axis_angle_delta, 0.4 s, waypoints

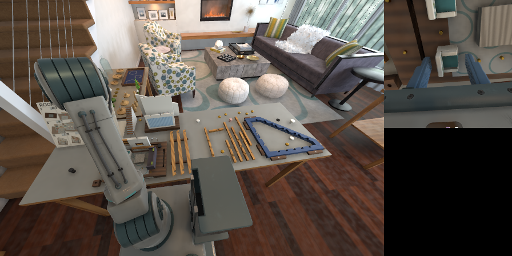R 262 -291 62, 0 -1 -100, -100 1 0, 55. Base. Head -97 49. Camera -86 72 741, -8 -66 -75, -99 12 0

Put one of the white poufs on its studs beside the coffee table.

position: 0.0 0.0 5.0
base: 0.0 0.0 0.0
head: 0.1 0.0
